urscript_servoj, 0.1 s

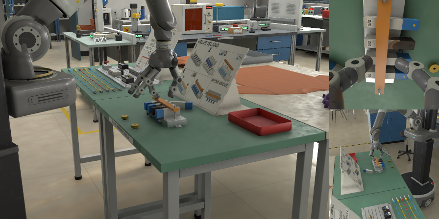R joints 20 46 36 98 -49 56 -145, 626 63 905, -1 1 -100, -95 33 1, 35, tips 0 -31 176, 30 124 157, 0 28 178, -30 124 157. Torso joints 788. Camera -410 -1048 1289, 65 70 -29, 73 -69 -1
servoj([0.3567, 0.7959, 0.6295, 1.7108, -0.8502, 0.9834, -2.5343])
rq_move(196)
set_thumb([0.000, -0.031, 0.176])
set_index([0.030, 0.124, 0.157])
set_middle([0.000, 0.028, 0.178])
set_ring([-0.030, 0.124, 0.157])
set_torso([0.788])

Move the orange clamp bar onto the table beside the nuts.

servoj([0.3532, 0.8025, 0.6221, 1.7012, -0.8565, 0.9805, -2.5327])
rq_move(195)
set_thumb([0.000, -0.030, 0.176])
set_middle([0.000, 0.029, 0.178])
set_ring([-0.030, 0.124, 0.156])
